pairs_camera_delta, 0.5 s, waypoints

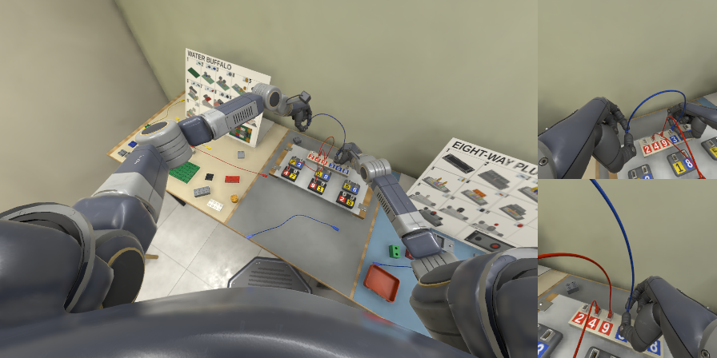R 287 -98 800, -42 13 90, 50 -79 35, 1, tips 17 34 106, 19 55 108, 6 45 63, -10 43 56, -22 42 51. L 148 -197 714, 44 61 65, -46 78 -42, 1, tips 18 -34 107, 19 -54 108, 6 -45 64, -10 -43 56, -21 -42 51. Base. Camera 730, 0 -49 -87

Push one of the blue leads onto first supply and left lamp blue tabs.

R: position x=+0 y=-58 z=-103 grip=-1 thumb thumb_x=+1 thumb_y=+7 thumb_z=-3 index index_x=+2 index_y=-8 index_z=-6 middle middle_x=+0 middle_y=+0 middle_z=+0 ring ring_x=+0 ring_y=+0 ring_z=+0 little little_x=+1 little_y=+0 little_z=+0 | L: position x=+0 y=-58 z=-103 rotation rx=-0.3 ry=-0.3 rz=+0.5 grip=-1 thumb thumb_x=+1 thumb_y=-5 thumb_z=-2 index index_x=+1 index_y=+6 index_z=-3 middle middle_x=+0 middle_y=+0 middle_z=+0 ring ring_x=+0 ring_y=+0 ring_z=+0 little little_x=+0 little_y=+0 little_z=+0
